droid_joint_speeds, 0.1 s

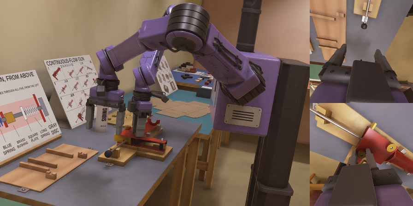R joints 127 10 48 115 -48 -57 66, 381 -25 76, 0 0 -100, 50 -87 0, 29. L joints 135 44 40 114 -43 -78 -29, 460 210 145, -1 -1 -100, -98 19 0, 87. Torso joints 769. Base. Camera 228 1367 492, 7 -98 -21, -99 -10 12

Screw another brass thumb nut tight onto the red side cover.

[-0.38, 0.28, 0.32, 0.01, -0.30, -0.43, -1.71, 0.69, 0.00, 0.00, 0.00, 0.01, -0.01, 0.01, 0.00, 0.07, 0.003, 0.000, 0.000, 0.00]
